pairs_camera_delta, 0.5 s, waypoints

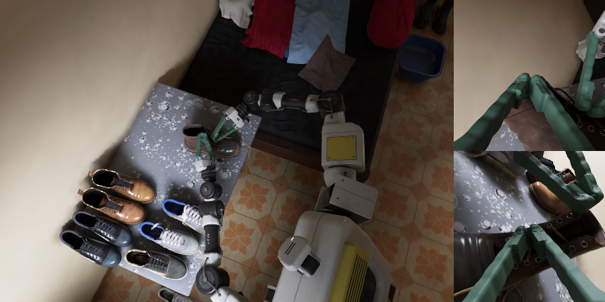R -57 -60 1567, -71 70 4, -55 -52 -65, 1. L -109 -68 1491, -17 -94 30, 71 9 70, 0. Camera 1540, -4 -38 -93

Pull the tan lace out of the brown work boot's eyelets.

R: position x=-5 y=+8 z=-3 rotation rx=-0.1 ry=+0.0 rz=-0.1 grip=+1 | L: position x=-1 y=+4 z=+12 rotation rx=-1.2 ry=+0.2 rz=-0.1 grip=+1
